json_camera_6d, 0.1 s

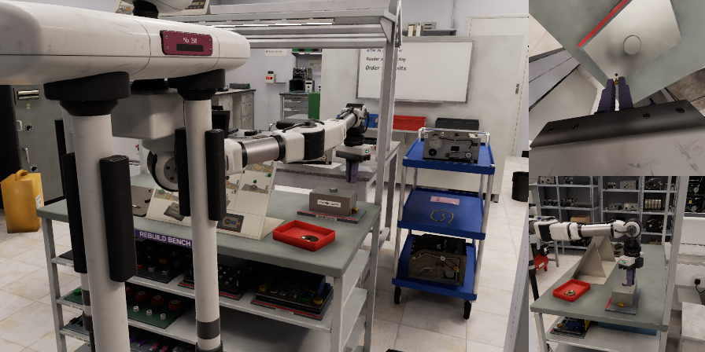R 297 11 1524, 0 97 25, -66 -19 73, 8. Base. Camera 514, 1 -97 -25
{"arm": {"position": [0.297, 0.011, 1.524], "rotation": [-0.755, 0.162, -0.635, -0.655, -0.189, 0.731], "gripper": 0.008}, "base": [0.000, 0.000, 0.000]}

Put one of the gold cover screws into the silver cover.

{"arm": {"position": [0.296, 0.012, 1.524], "rotation": [-0.746, 0.165, -0.645, -0.665, -0.187, 0.723], "gripper": 0.000}, "base": [0.000, 0.000, 0.000]}
